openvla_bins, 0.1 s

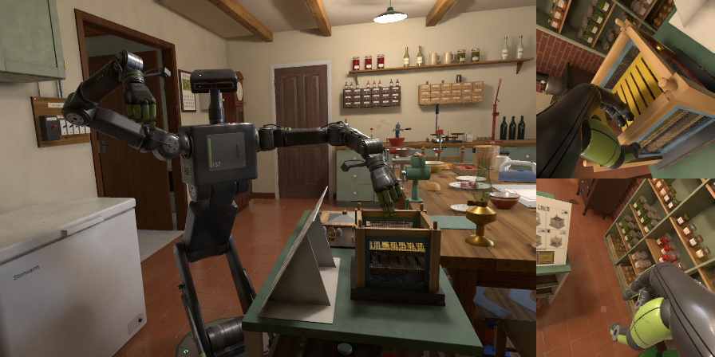R -333 -132 1006, 4 98 17, 52 13 -85, 22, tips 15 21 124, 15 72 125, 6 43 74, -10 40 66, -21 39 60. L 384 103 1147, 36 93 6, 23 -15 96, 31, tips 15 -24 125, 24 -70 126, 7 -69 126, -10 -40 66, -22 -40 60. Base. Camera 514, -4 -98 -17

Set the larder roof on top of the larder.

128 128 128 128 128 128 57 128 128 128 128 128 128 128 128 128 128 128 128 128 128 128 128 118 127 129 127 128 115 128 131 128 128 125 128 128 125 128 128 128 128 128 128 128 128 128 128
